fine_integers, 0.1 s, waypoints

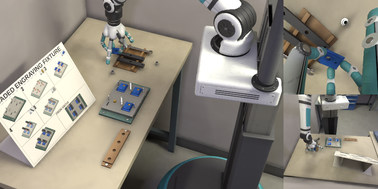R 565 -263 84, 1 0 -100, 92 -38 1, 38, tips 0 -27 146, 101 -33 139, 17 24 146, -15 21 146, -95 -31 143. Base. Camera 157 1304 1364, 13 -70 -70, -98 -18 1
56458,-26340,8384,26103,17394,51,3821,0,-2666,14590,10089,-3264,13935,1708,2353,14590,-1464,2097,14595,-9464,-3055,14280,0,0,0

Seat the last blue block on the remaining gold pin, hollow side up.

54124,-15229,8554,20861,23515,90,2436,0,-2295,14447,10131,-3342,13849,1340,2047,14409,-1120,1881,14422,-9454,-3054,14288,2,80,4
